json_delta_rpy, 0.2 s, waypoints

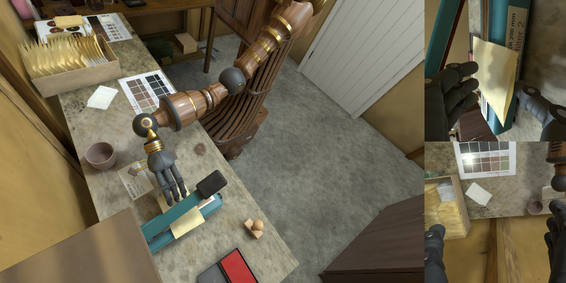R 665 42 475, 0 0 -100, 0 100 0, 126, tips 0 -75 145, 23 74 147, 0 74 147, -23 74 147. L 680 505 67, 3 88 -47, -1 -47 -88, 42, tips 0 31 145, 23 -30 147, 0 -29 147, -23 -29 147. Camera 770 695 687, -40 -41 -82, -84 53 15

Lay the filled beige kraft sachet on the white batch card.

{"right": {"position": {"x": 0.1, "y": 0.4, "z": -0.1}, "rotation": {"roll": 0.0, "pitch": 0.0, "yaw": 0.1}}, "left": {"position": {"x": 0.4, "y": 5.9, "z": -0.9}, "grip": 0.33, "thumb": {"thumb_x": 0.0, "thumb_y": -0.2, "thumb_z": 0.1}, "index": {"index_x": 0.0, "index_y": 0.3, "index_z": -0.1}, "middle": {"middle_x": 0.0, "middle_y": 0.1, "middle_z": 0.1}, "ring": {"ring_x": 0.0, "ring_y": -0.2, "ring_z": 0.6}}}
